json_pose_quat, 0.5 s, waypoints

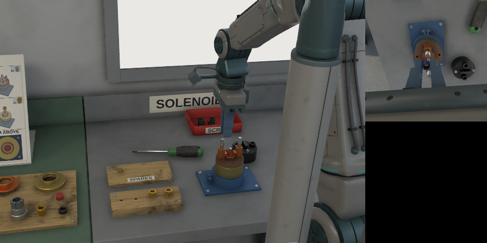R 481 138 160, 0 0 -100, 99 14 0, 13. Base. Camera -546 326 730, 88 -7 -47, -6 -100 3
{"arm": {"position": [0.481, 0.138, 0.160], "rotation": [0.002, -0.655, -0.755, -0.001], "gripper": 0.013}, "base": [0.000, 0.000, 0.000]}

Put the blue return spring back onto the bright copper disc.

{"arm": {"position": [0.487, 0.122, 0.157], "rotation": [0.001, -0.656, -0.755, 0.000], "gripper": 0.008}}
